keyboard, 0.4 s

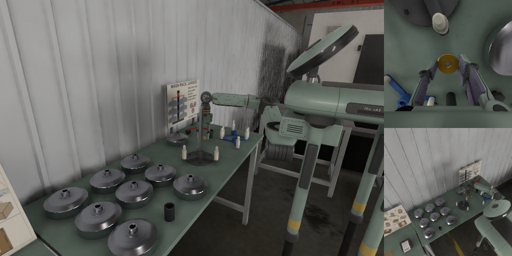R 83 496 1252, -3 100 -4, -89 -1 45, 46. Base. Camera 568, 1 33 94, 100 -2 0

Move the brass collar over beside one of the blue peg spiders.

> d86 f21 w37 e4 x12
